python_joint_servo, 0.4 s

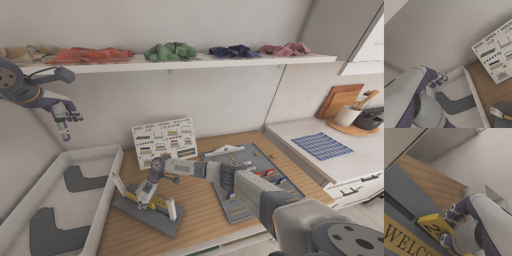R joints 54 13 -75 67 95 -65 -102, 507 63 76, 22 23 -95, -72 69 0, 8, tips 15 36 124, 24 59 125, 6 59 125, -10 42 56, -22 42 51. L joints 94 43 -62 99 67 -98 49, 592 199 510, 0 0 -100, -100 0 0, 96, tips 15 12 123, 21 -106 124, 4 -106 125, -13 -107 122, -28 -104 102. Torso joints 866. Base. Head -22 35. Camera 132 -34 745, 76 -30 -57, -37 -93 0
right.servo_j([0.946, 0.225, -1.314, 1.176, 1.652, -1.136, -1.776])
right.gripper.move(0.008)
right.move_thumb(0.015, 0.036, 0.124)
right.move_index(0.024, 0.059, 0.125)
right.move_middle(0.006, 0.059, 0.125)
right.move_ring(-0.010, 0.042, 0.056)
right.move_little(-0.022, 0.042, 0.051)
left.servo_j([1.637, 0.746, -1.076, 1.732, 1.171, -1.705, 0.855])
left.gripper.move(0.096)
left.move_thumb(0.015, 0.012, 0.123)
left.move_index(0.021, -0.106, 0.124)
left.move_middle(0.004, -0.106, 0.125)
left.move_ring(-0.013, -0.107, 0.122)
left.move_little(-0.028, -0.104, 0.102)
torso.move(0.866)
base.move(0.000, 0.000, 0.000)
head.move(-0.377, 0.612)

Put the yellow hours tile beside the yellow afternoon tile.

right.servo_j([0.950, 0.202, -1.312, 1.128, 1.670, -1.167, -1.822])
right.gripper.move(0.000)
right.move_thumb(0.017, 0.048, 0.121)
right.move_index(0.023, 0.054, 0.124)
right.move_middle(0.006, 0.053, 0.123)
right.move_little(-0.021, 0.041, 0.052)
